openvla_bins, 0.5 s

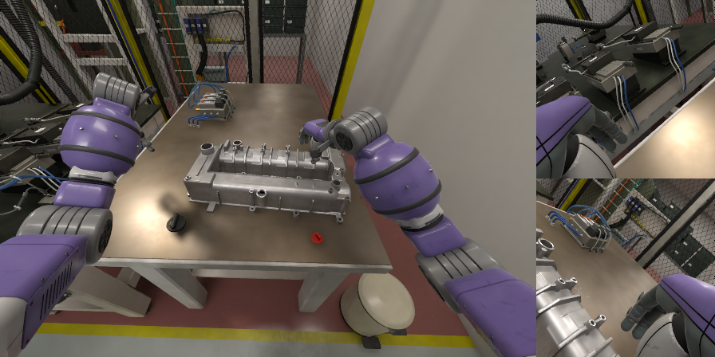R 124 -86 558, 0 44 90, -31 -85 42, 60, tips 15 10 124, 21 85 126, 4 85 126, -13 85 121. L -418 -110 584, 0 57 82, 95 27 -19, 87, tips 15 4 124, 21 -97 125, 4 -98 125, -13 -99 122. Base. Head 3 45. Camera 1396, 0 -71 -70

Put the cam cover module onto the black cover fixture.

128 128 128 128 128 128 160 128 128 128 128 128 128 128 128 128 128 128 128 128 128 128 128 128 128 230 128 128 128 128 128 128 128 128 128 128 128 128 143 75 129 128 128
